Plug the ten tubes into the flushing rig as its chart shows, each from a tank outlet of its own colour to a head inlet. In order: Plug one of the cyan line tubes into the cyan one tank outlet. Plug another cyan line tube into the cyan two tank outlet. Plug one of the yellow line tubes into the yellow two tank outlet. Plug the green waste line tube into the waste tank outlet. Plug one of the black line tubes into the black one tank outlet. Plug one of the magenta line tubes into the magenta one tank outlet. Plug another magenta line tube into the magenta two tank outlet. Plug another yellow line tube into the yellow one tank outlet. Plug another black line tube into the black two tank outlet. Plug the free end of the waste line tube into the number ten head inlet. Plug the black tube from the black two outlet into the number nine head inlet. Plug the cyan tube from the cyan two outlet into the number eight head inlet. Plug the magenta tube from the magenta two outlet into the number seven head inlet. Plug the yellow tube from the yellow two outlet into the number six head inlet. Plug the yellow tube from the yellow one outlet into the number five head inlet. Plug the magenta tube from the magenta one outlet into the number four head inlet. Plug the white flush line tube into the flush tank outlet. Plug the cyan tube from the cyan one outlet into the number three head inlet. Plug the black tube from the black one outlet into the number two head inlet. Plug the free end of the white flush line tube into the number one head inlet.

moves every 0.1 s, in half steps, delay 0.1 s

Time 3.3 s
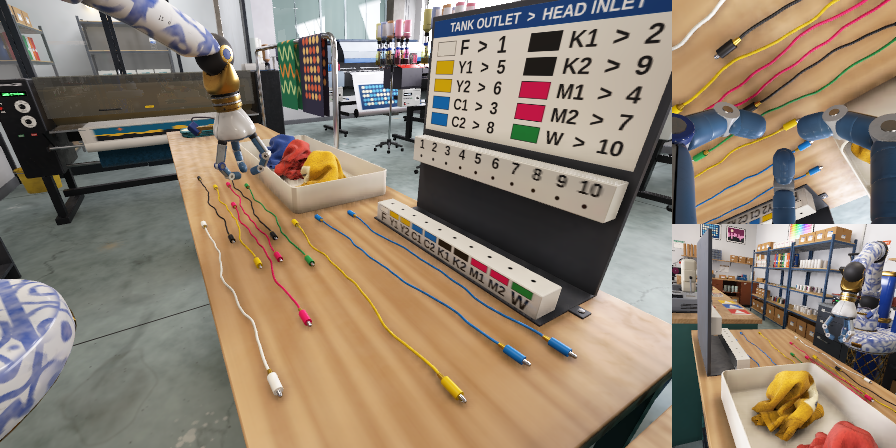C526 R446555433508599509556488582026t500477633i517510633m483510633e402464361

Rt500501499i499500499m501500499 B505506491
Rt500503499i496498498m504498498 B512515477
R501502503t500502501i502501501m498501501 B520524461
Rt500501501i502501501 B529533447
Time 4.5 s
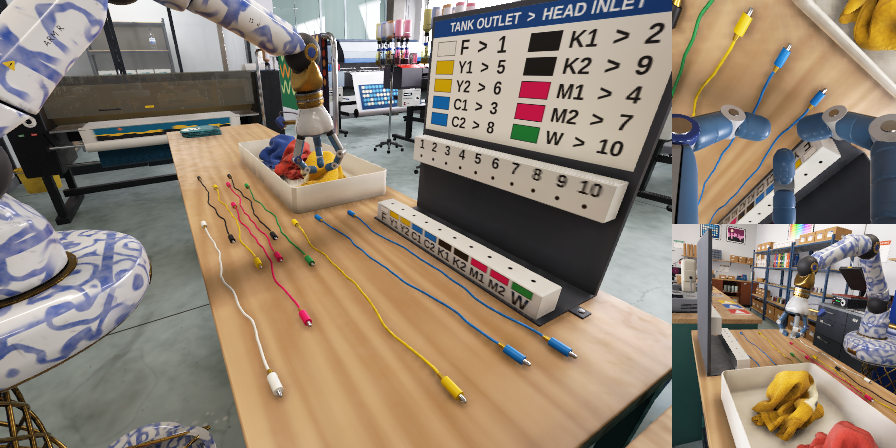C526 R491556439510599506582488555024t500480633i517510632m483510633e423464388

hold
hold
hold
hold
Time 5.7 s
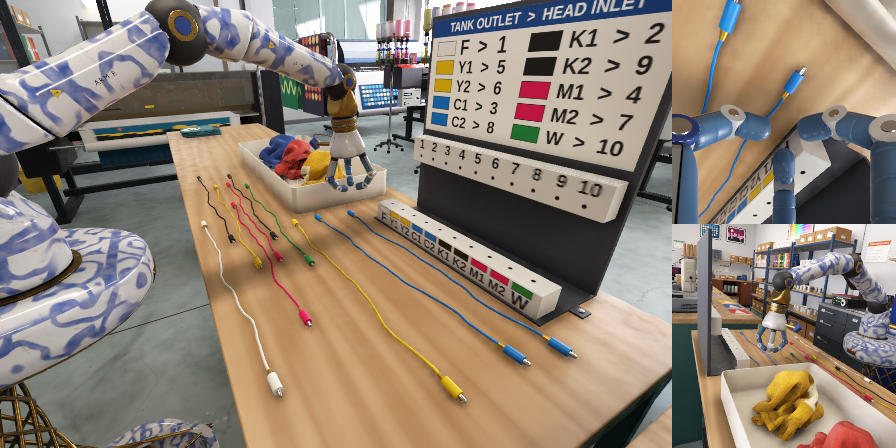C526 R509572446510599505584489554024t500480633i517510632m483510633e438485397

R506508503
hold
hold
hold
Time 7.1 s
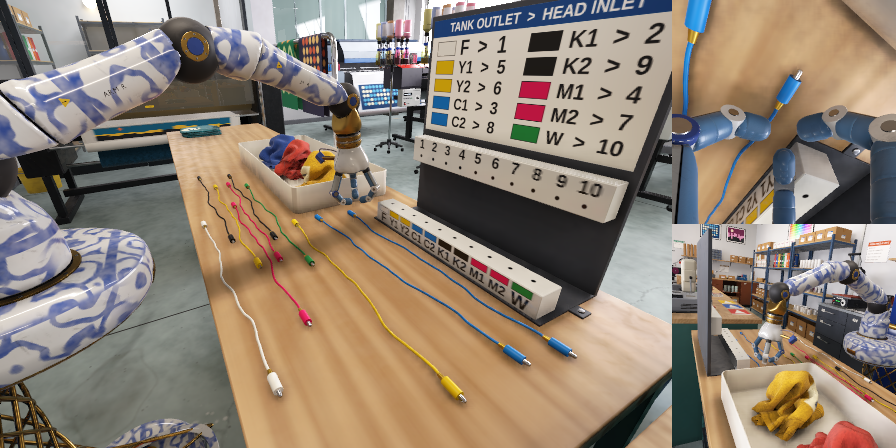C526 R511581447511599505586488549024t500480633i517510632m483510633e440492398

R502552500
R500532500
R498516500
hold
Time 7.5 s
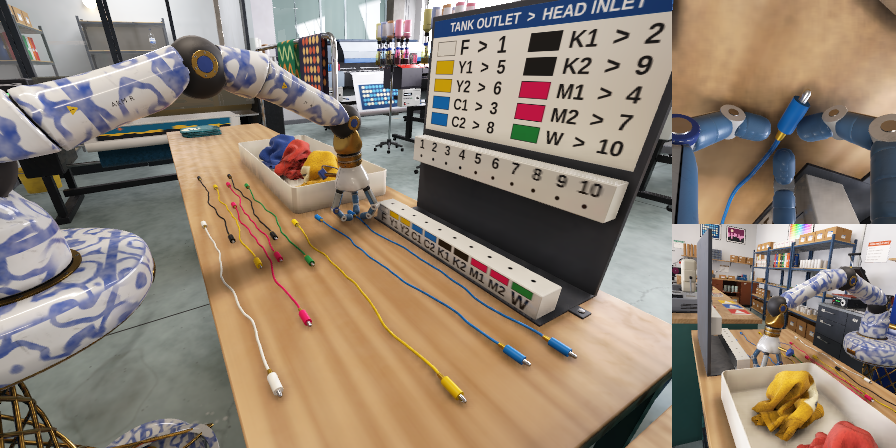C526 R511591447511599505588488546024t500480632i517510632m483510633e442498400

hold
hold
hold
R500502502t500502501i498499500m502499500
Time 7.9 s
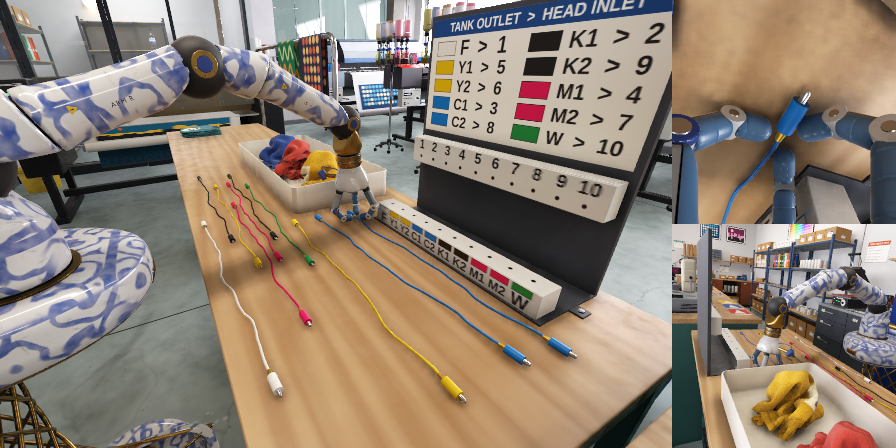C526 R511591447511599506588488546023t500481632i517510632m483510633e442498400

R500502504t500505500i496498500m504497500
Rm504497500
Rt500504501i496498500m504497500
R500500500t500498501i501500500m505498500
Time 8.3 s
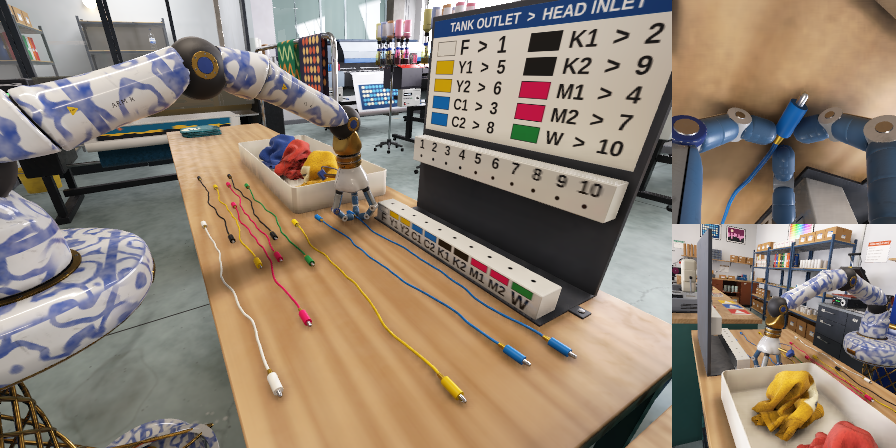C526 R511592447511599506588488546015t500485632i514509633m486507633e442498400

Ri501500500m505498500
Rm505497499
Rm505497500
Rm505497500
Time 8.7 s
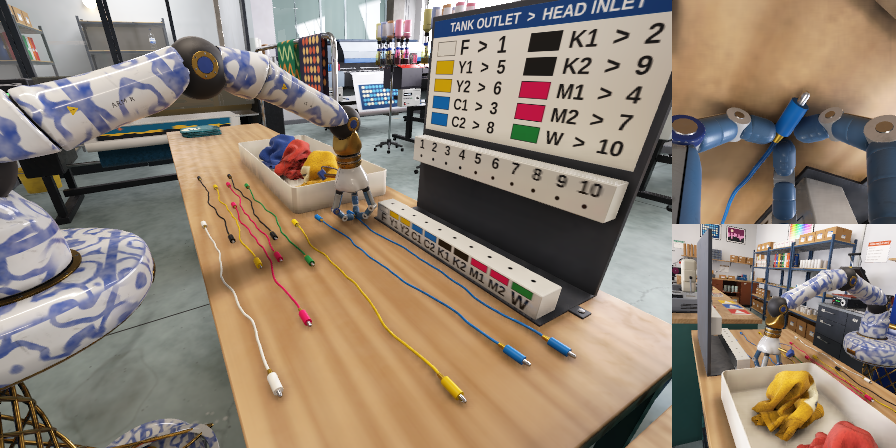C526 R511592447511599506588488546013t500484632i515509633m492505633e442498400

Rm505497500
Rm505497500
Rm505497499
Rt500502500i496498498m503498497
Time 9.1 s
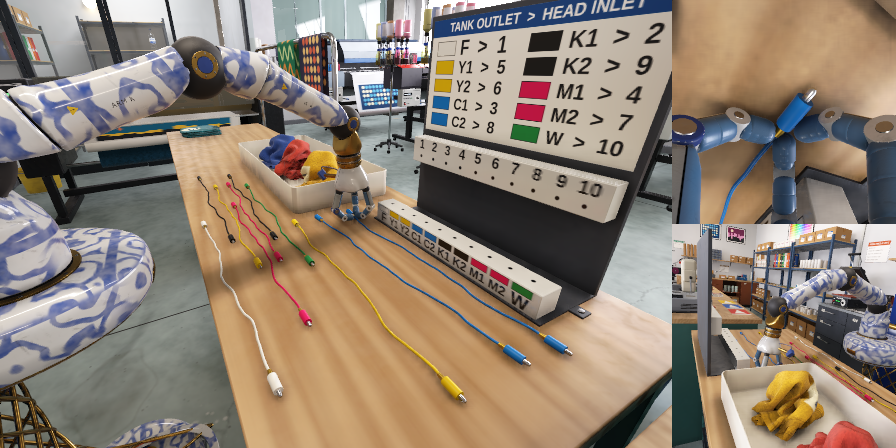C526 R511592447511599506588488546009t500484632i515509633m497502634e442498400

Rt500505498i493496496m505497494
Rt500507497i491495495m507495493
Rt500505498i494496497m506496495
Ri497498498m505496496
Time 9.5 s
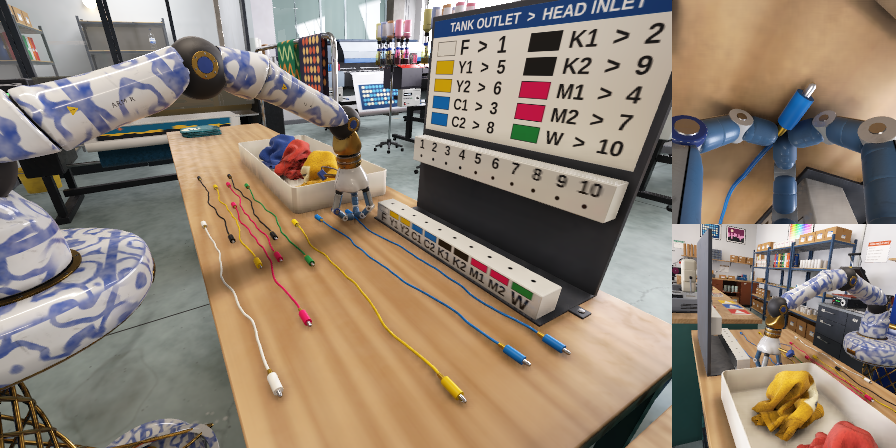C526 R511592447511599506588488546003t500486631i510506631m498502632e442498400

Ri497498498
hold
hold
R500470496
R501436490
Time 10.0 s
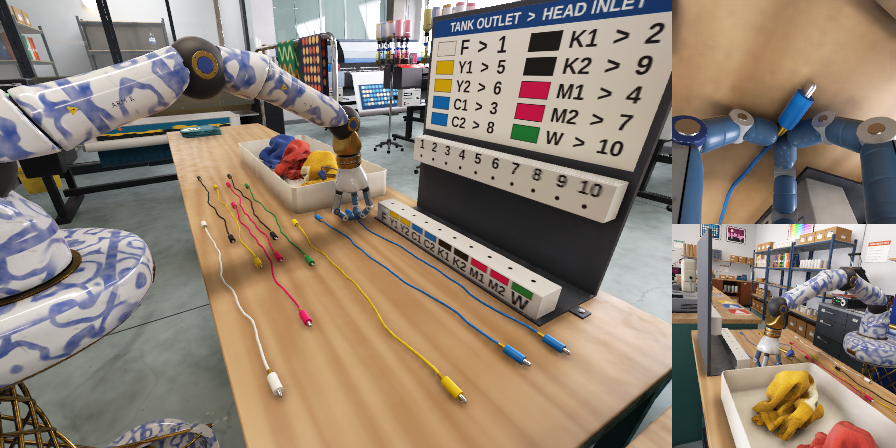C526 R511592447511599506588488546003t500486632i510506631m498502632e442498400

R505406476t500504498
R508392463
R512388443t500505498i495497497m506495495
R516394427500498500500m507495494
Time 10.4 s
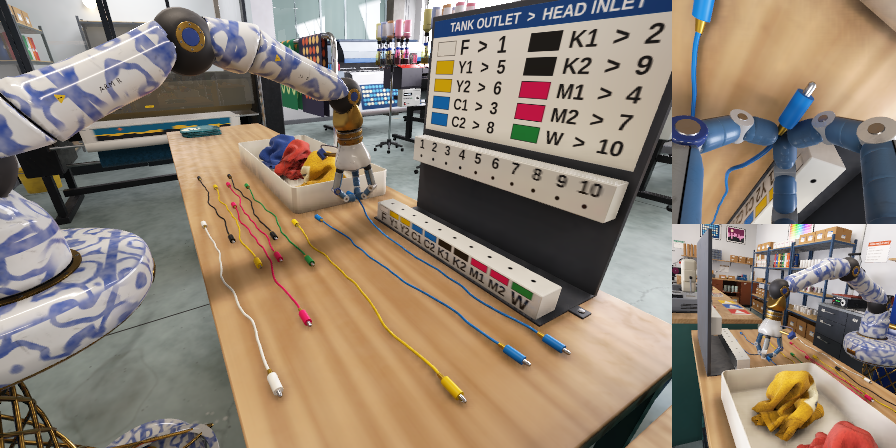C526 R512574443511599506588487546003t500486632i510506631m498502632e440487396

R517402421503486492500t500506497i494496496m508495493
R517406417504470482500
R517422415505454472500t500505497i495497497m507495494
R521440414504446464500i495496497
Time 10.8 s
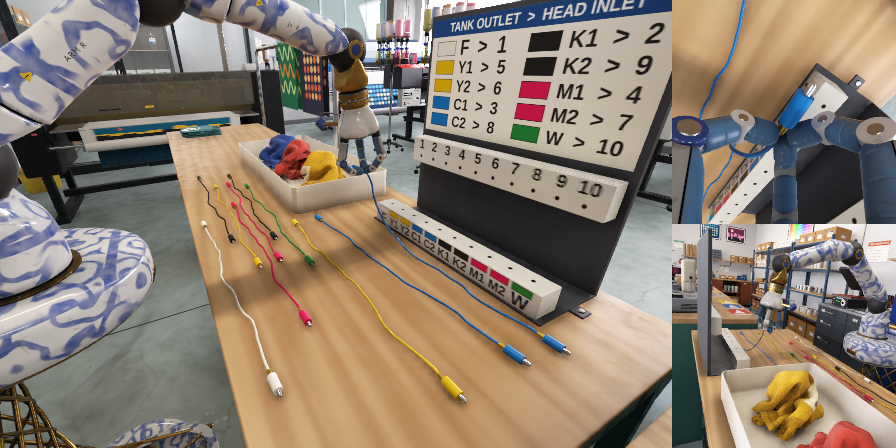C526 R516552427517598510581480555002t500487632i509506631m498502632e435469383

R526452412498444460500t500506497i494496496m508494493
R529462419495444457500
R536484442491444455500
R548510469489448453500
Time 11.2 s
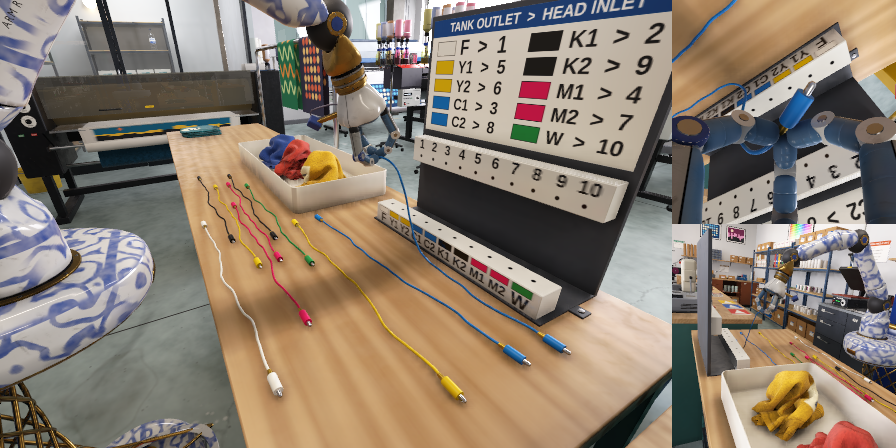C526 R522541409538590522544462581002t500487632i509506631m498502632e427455366

R556540500487450450500
R564558519484452448500
R565566529482456446500
R565568531480460446500
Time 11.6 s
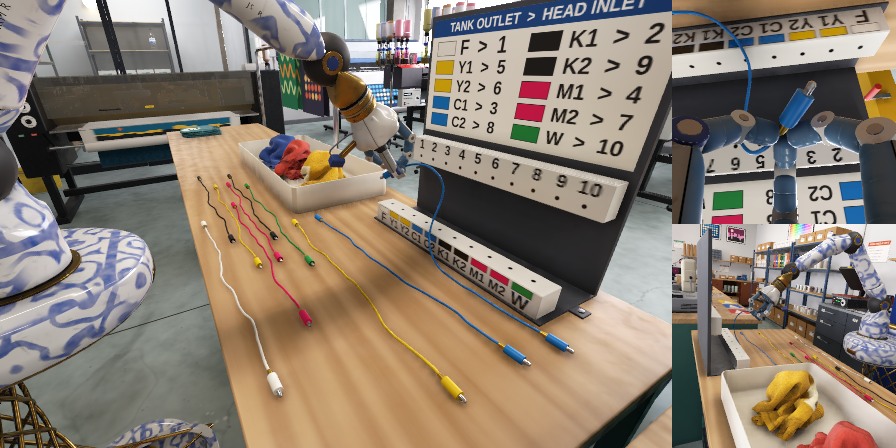C526 R534547407558575532496464593002t500487632i509506631m498502632e433458359

R565566533480466447500
R566564537481472454500
R557554534487484470500
R542540525
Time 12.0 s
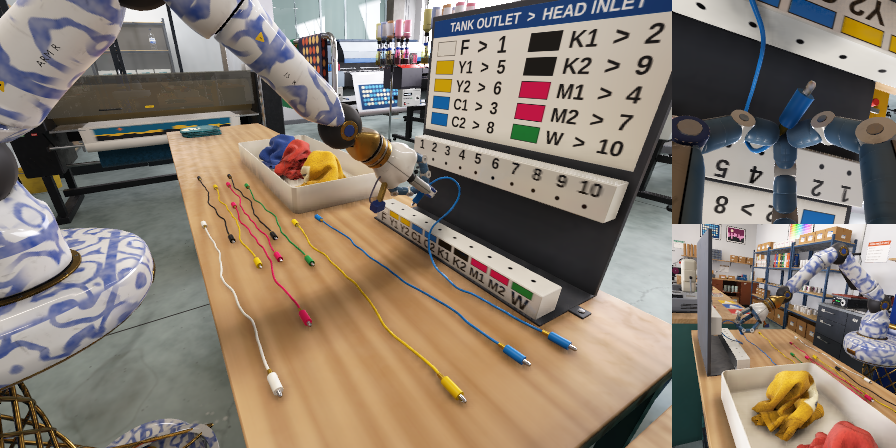C526 R548561414573557539462486591002t500487632i509506631m499502632e447472361

R521522512
hold
R500502502t500505498i495497497m507495495
Rt500504498i496497498m506495496
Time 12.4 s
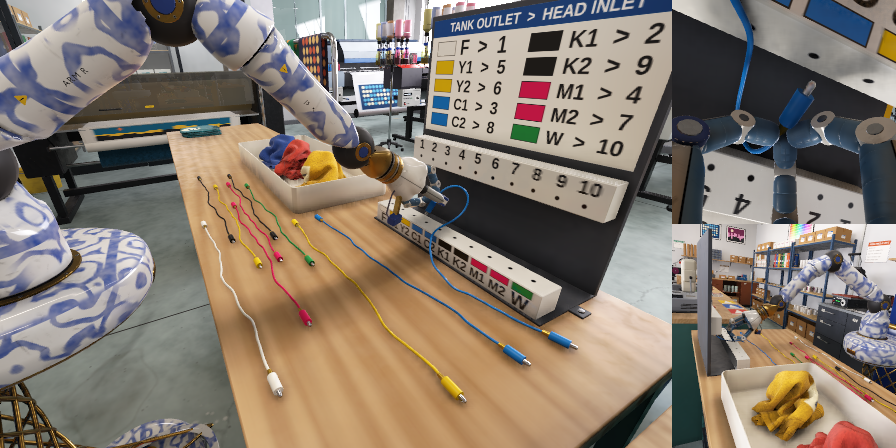C526 R554566417575554539459490591002t500487632i509506631m499502632e451480365

Rm506495495
hold
hold
hold
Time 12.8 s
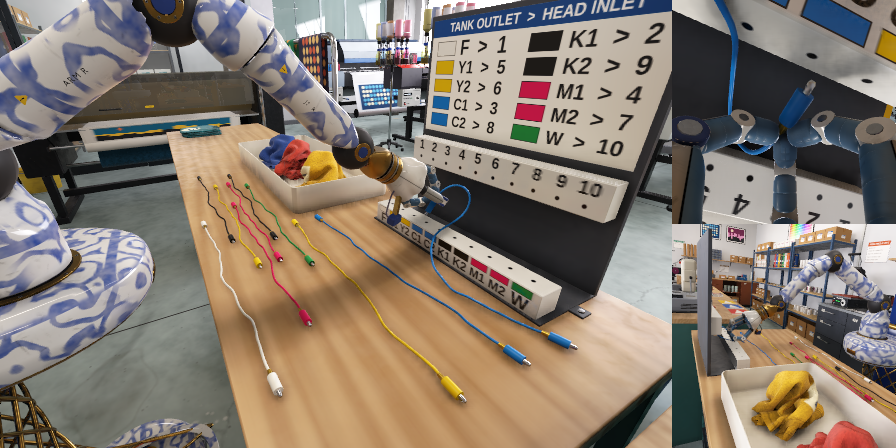C526 R554566417575554539460490591002t500487632i510506632m499502633e451480365

hold
hold
hold
R502504496
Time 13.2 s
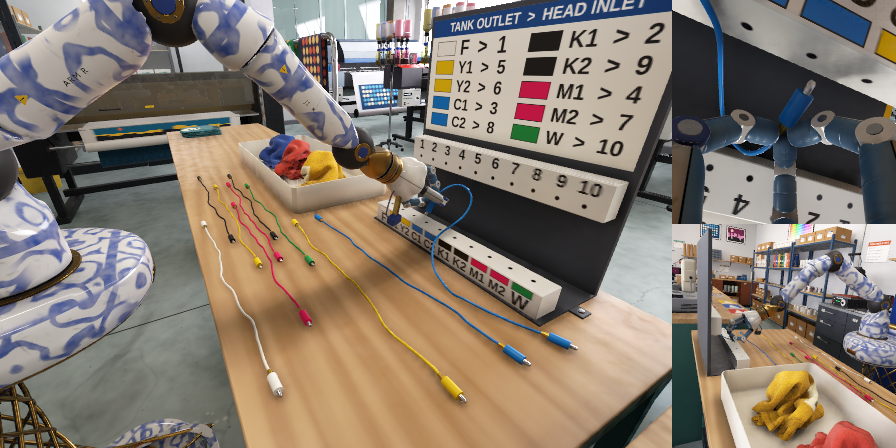C526 R554566417575554539460490591002t500487632i510506632m499502633e451480365

R505508494
R505510494
R503510494
R500510496
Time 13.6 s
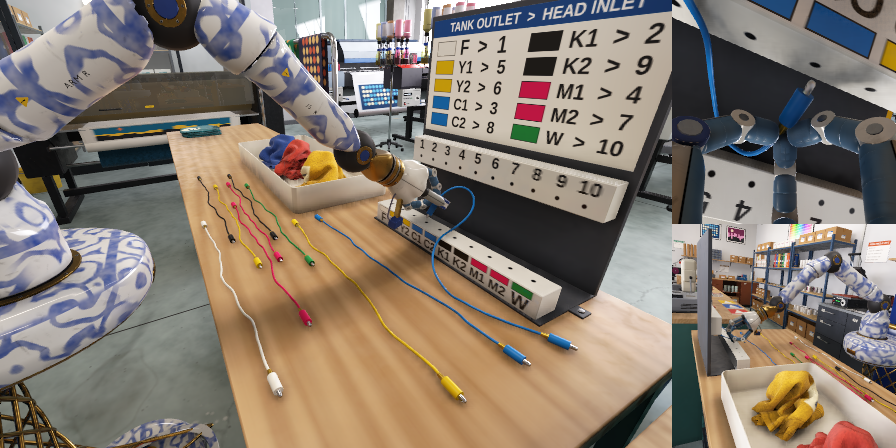C526 R555568417575554539460490591002t500487632i510506632m499502633e452481365

R500512498
R500510500
R498508500
R494504499498498504500
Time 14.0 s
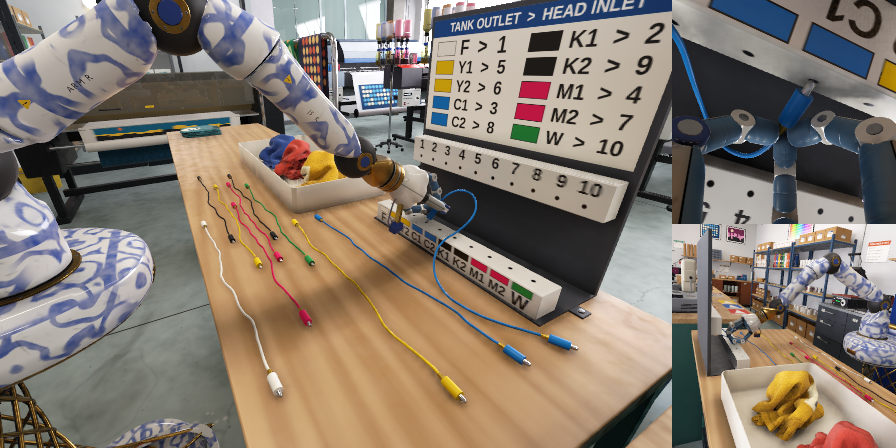C526 R555570416575554539460490591002t500487632i510506632m499502633e452482365

R490500497495498510500
R487498495492500515500t500505497i495496496m507495494
R484500496490500517500i496497497m506495495
R484500496490500519500t500504498i497498498m505496496
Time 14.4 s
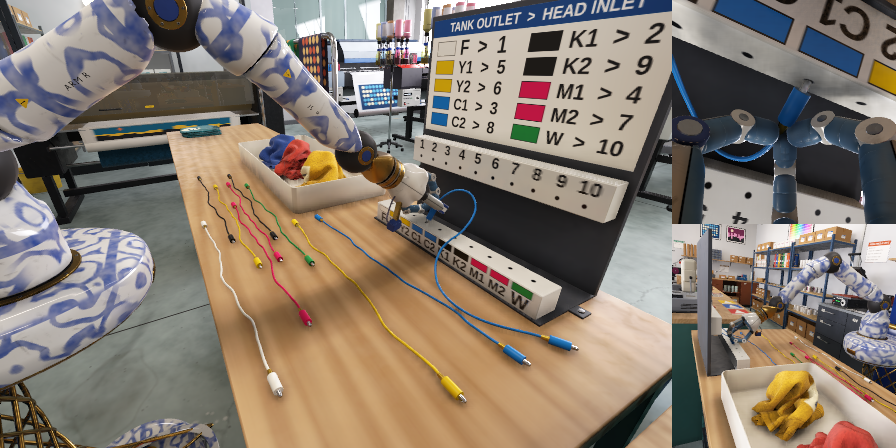C526 R553570416571559538460490591002t500487633i509506632m498502633e452481364

R485502494490500519500
R485504494492500517500t500505497i496498497m506495495
R486506497492500515500i495497497m507495494
R490506499t500506496i494497496m508495493
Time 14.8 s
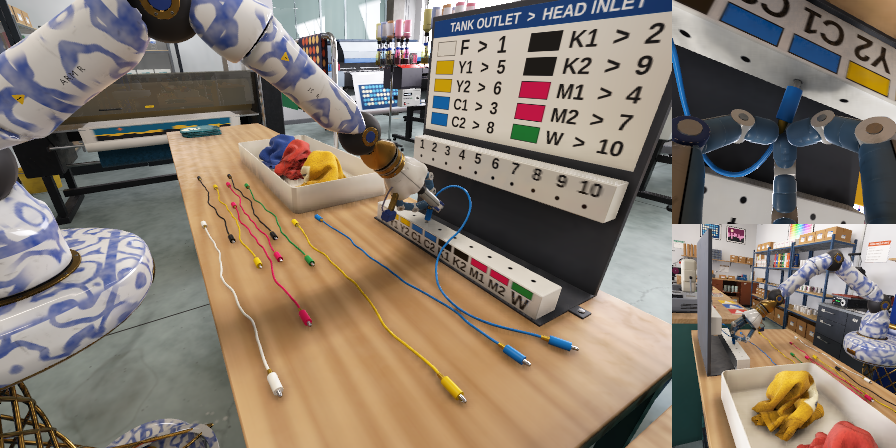C526 R550569415563569534461491591002t500487633i510506632m498502633e450478364

R496506500t500507496i493496496
Ri493496495m509494493
hold
R498506500500500502500
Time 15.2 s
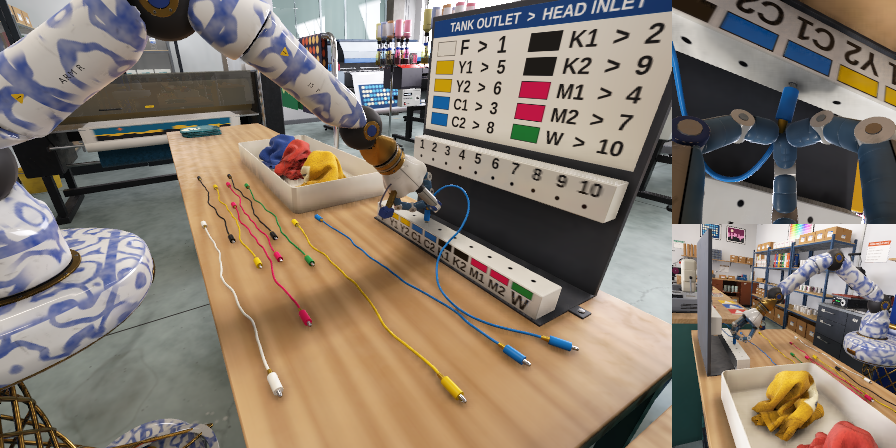C526 R549569415561572533461492592002t500487633i509505631m499502633e450478364

R498504500t500504496i496498497m504497495
R498500500t500499498i502502499m493503498
Rt500494500i507504501m486507500
Rt500494501i507504502m484508501
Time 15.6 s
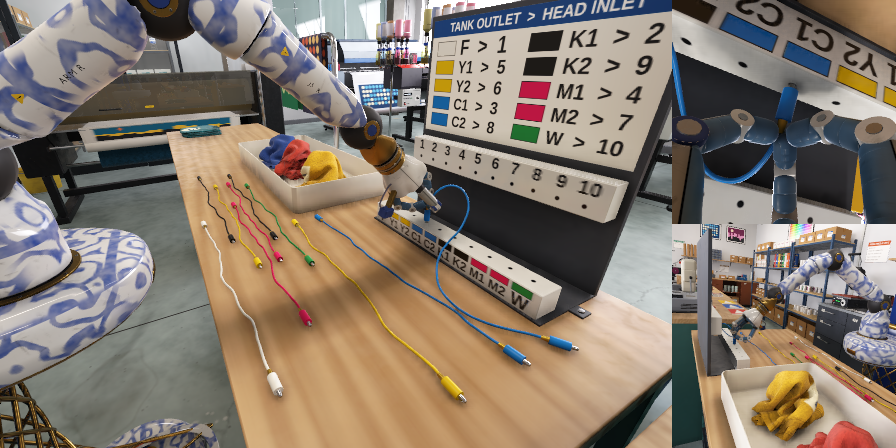C526 R549570415561573532461492592003t500486632i510506631m498502632e450478364

R500498500t500495501
Rt500498500m495503501
hold
hold
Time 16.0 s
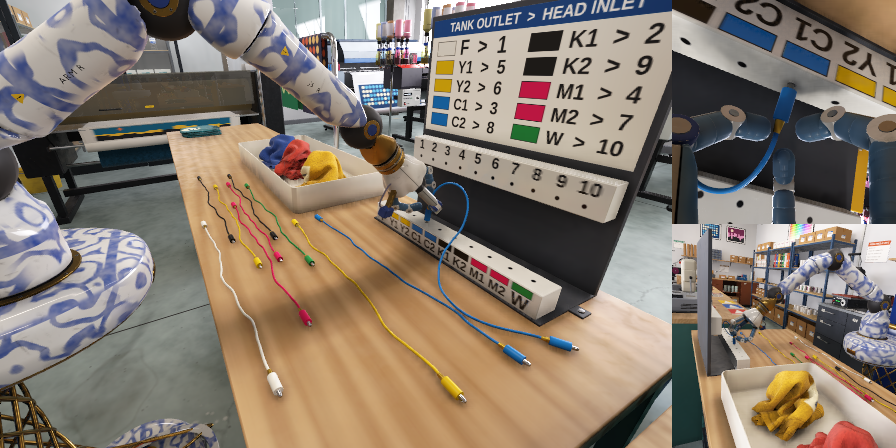C526 R549569415560573532461491592023t500480633i516509633m483510633e450478364

hold
R500500498495500508500
R502502498490500517500
R504504498485500527500e512526517
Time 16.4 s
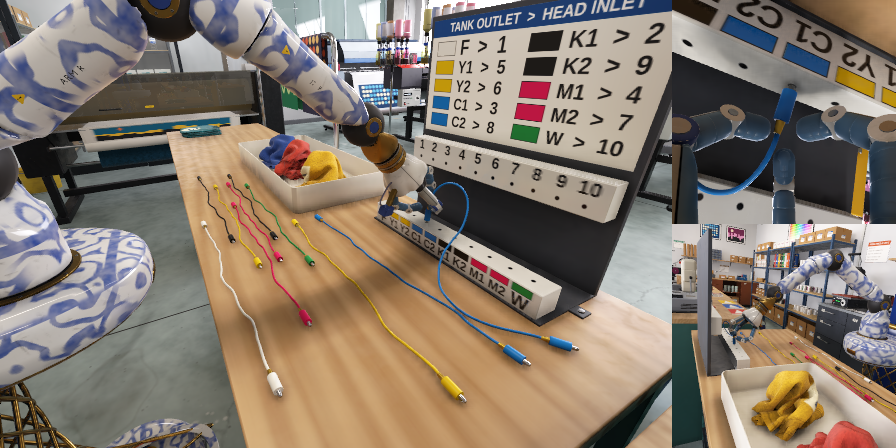C526 R549570414558576531461492592024t500480633i517510633m483510633e450478364

R504504496482500532500
R502504498482500534500
R505504494482502534500
R502504496487500527500
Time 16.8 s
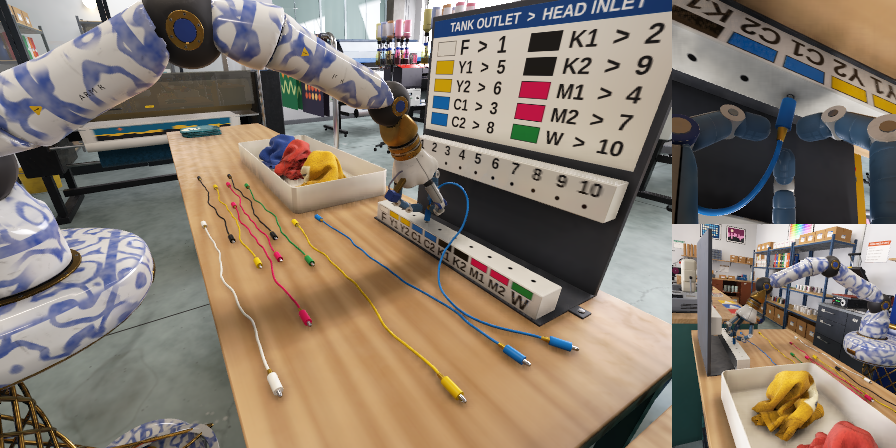C526 R549571413538590521463495593024t500480633i517510633m483510633e454486368

R500504498490500517500
R500502498495500510500
hold
hold
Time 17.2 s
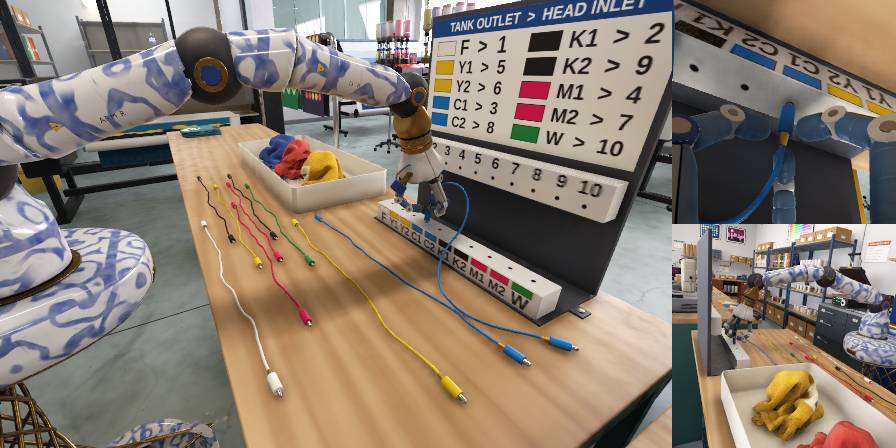C526 R549572413527595515464496593024t500480633i517510633m483510633e457498372

hold
Rt500503500i497498500m503498500
Rt500506500i495497500m504497500
Rm505497500
Rt500505500i495497500m505497500
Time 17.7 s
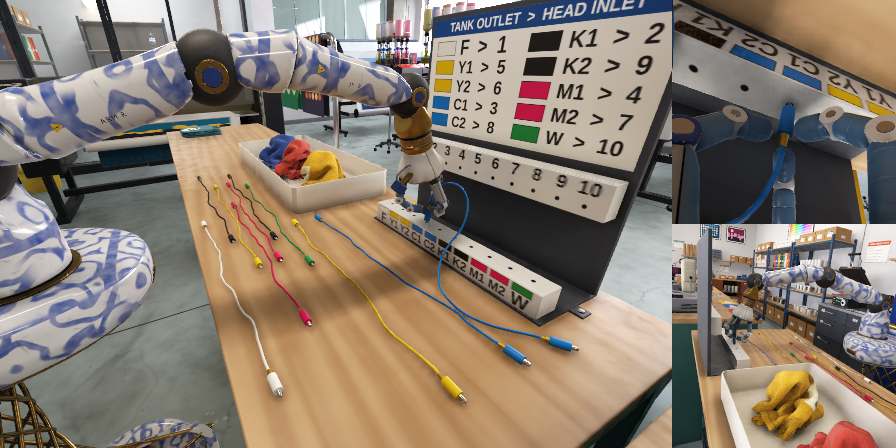C526 R549572413527595515463496593018t500483633i514508633m485509633e458498372

Rt500504500i495497500m505497500
Rt500504500i495497500m505497500
Rt500505500i499500499m501500499
Rt500503498i494497496m506497496
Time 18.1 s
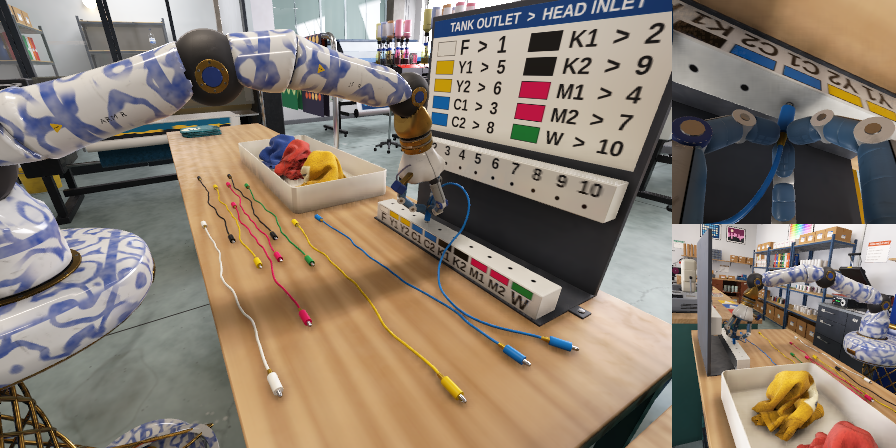C526 R549572413527595515463496593008t500488633i510506634m489506634e458498372

Rt500509493i487493490m513493490
Rt500510492i485491488m515491488
Rm514492489
Rt500512491i483490487m515491488
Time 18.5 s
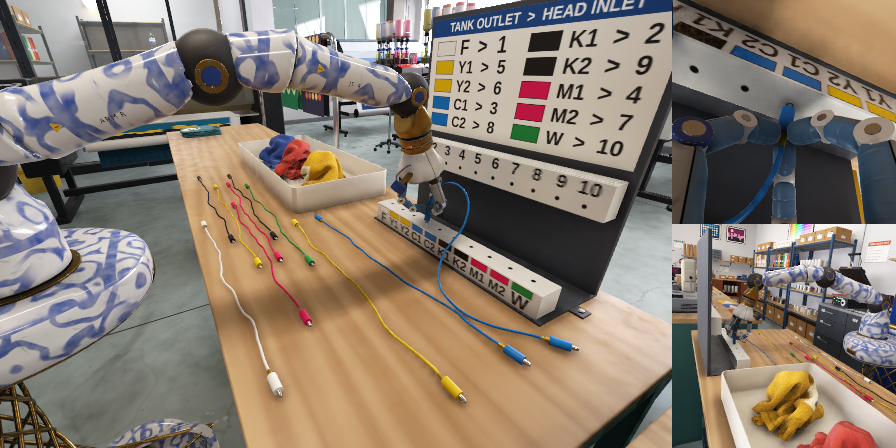C526 R549572413527595515464496593007t500488633i510506633m491506633e458498372

Rt500513490i482490485m516490486
Rt500514489i480489483m518490484
hold
Rm517490485
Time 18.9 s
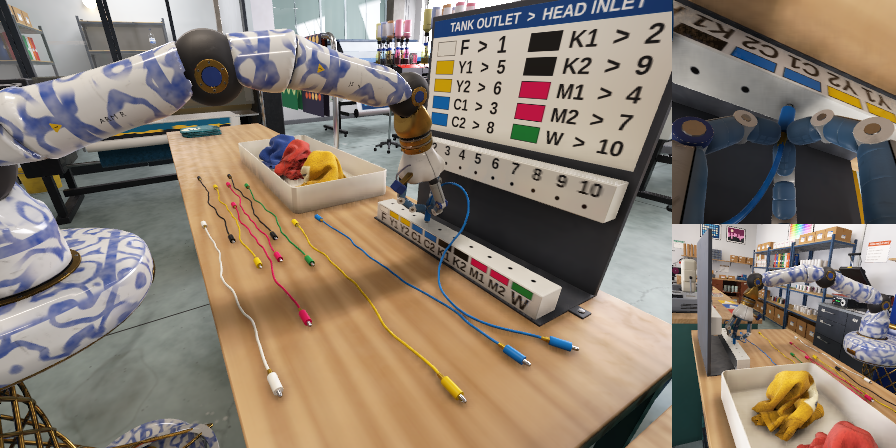C526 R549572412527595515464496593006t500488633i510506633m491505633e458498372

R500504504
R500508504
R500512504
R502516504
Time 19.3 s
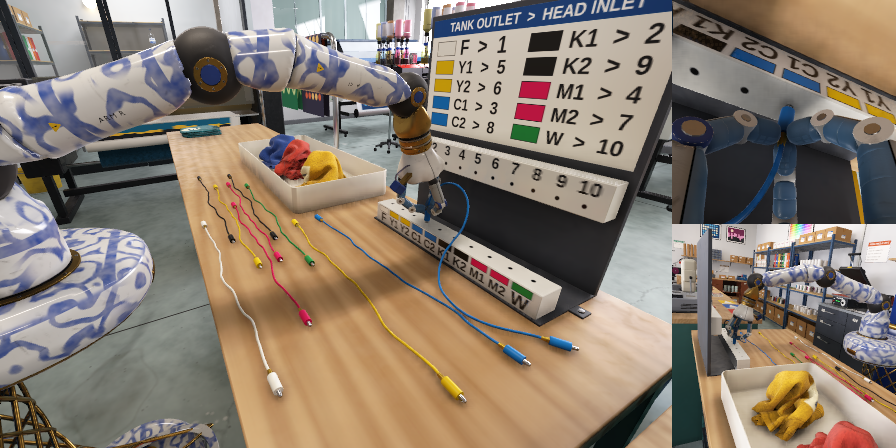C526 R548572412527595515464496593006t500488633i510506633m492506632e457498372

R502520504
R502522504
R502522504
hold
